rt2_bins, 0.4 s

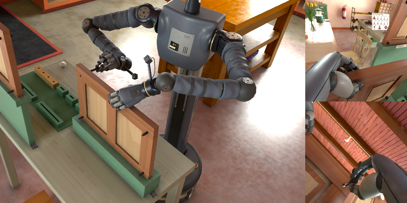R 457 -234 353, 97 -23 -6, 12 24 96, 9, tips 15 32 124, 24 55 125, 6 58 125, -10 43 56, -22 42 51. L 599 -40 380, -19 -69 -70, -94 33 -6, 18, tips 17 -34 123, 22 -68 126, 4 -67 126, -14 -66 122, -28 -64 109. Base. Camera 1399 510 1194, -69 -33 -65, -51 86 10

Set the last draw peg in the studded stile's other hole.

0 128 128 128 129 133 131 255 129 128 127 128 128 128 128 128 128 128 128 128 128 128 128 128 128 128 128 128 128 246 128 128 128 128 128 128 128 128 128 128 128 128 128 128 128 128 128 128
